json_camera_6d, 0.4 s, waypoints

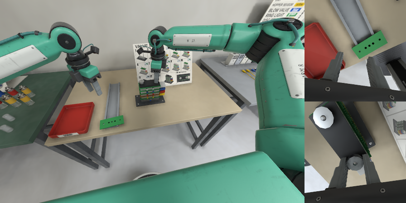R 25 -128 583, 0 68 73, 17 -72 67, 28. L -259 -49 460, 0 68 73, 89 34 -31, 44. Base. Camera 499, 0 -68 -73
{"right": {"position": [0.025, -0.128, 0.583], "rotation": [-0.985, -0.125, 0.117, 0.172, -0.722, 0.670], "gripper": 0.028}, "left": {"position": [-0.259, -0.049, 0.460], "rotation": [0.456, -0.650, 0.607, 0.890, 0.335, -0.309], "gripper": 0.044}, "base": [0.000, 0.000, 0.000]}

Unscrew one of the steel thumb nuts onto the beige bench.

{"right": {"position": [0.026, -0.127, 0.583], "rotation": [-0.701, 0.523, -0.484, -0.713, -0.514, 0.477], "gripper": 0.000}, "left": {"position": [-0.258, -0.049, 0.459], "rotation": [0.456, -0.650, 0.607, 0.890, 0.335, -0.309], "gripper": 0.044}, "base": [0.000, 0.000, -0.001]}
